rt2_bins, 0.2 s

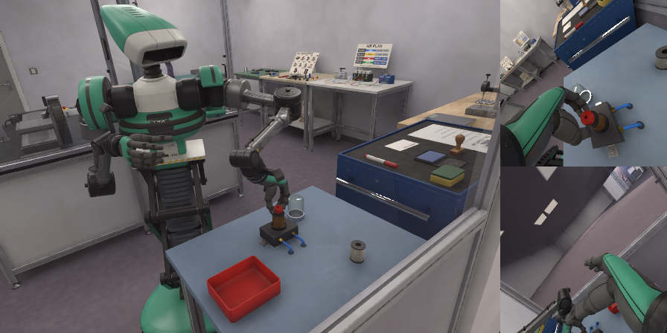R 420 36 353, 16 99 -4, 98 -15 9, 96, tips 15 -12 123, 21 106 124, 4 106 125, -13 107 122, -28 104 102. L 425 330 105, 0 -1 -100, 56 -83 1, 24, tips 14 -26 124, 24 -68 126, 6 -64 124, -10 -42 56, -22 -42 51. Base. Camera 1204 127 611, -90 15 -41, 20 98 -7

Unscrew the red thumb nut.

0 128 128 128 128 128 128 0 128 128 128 128 128 128 128 128 128 128 128 128 128 128 128 128 129 128 128 128 73 179 128 130 128 128 126 128 128 126 128 128 128 128 128 128 128 128 128 128
